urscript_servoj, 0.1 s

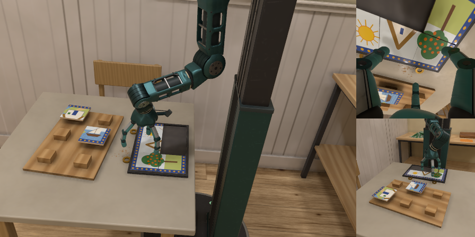R joints -30 -13 92 -29 -102 -51, 255 47 816, 3 5 -100, 16 99 6, 124, tips 0 -71 152, 61 35 153, -61 35 152. Torso joints 839. Base. Camera 112 1017 1599, 2 -83 -56, -100 -7 7
servoj([-0.5245, -0.2268, 1.6137, -0.5042, -1.7861, -0.8905])
rq_move(41)
set_thumb([0.000, -0.071, 0.152])
set_index([0.061, 0.035, 0.153])
set_middle([-0.061, 0.035, 0.152])
set_torso([0.839])
set_base([0.000, 0.000, 0.0000])

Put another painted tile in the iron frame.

servoj([-0.3420, -0.1651, 1.6032, -0.6373, -1.6273, -1.2260])
rq_move(40)
set_middle([-0.061, 0.035, 0.153])
set_base([0.000, 0.000, 0.0006])
